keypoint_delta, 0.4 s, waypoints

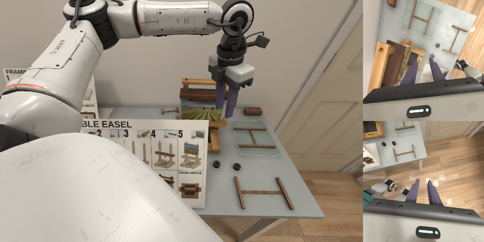R 364 231 -58, 13 94 32, 92 0 -39, 28. L 142 310 388, 11 99 5, 43 -1 -90, 40. Base. Head 46 43. Camera 555, 0 68 73, 100 0 0

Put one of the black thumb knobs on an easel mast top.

R500500500 L580634447497501510454500476 B500500500 E499500
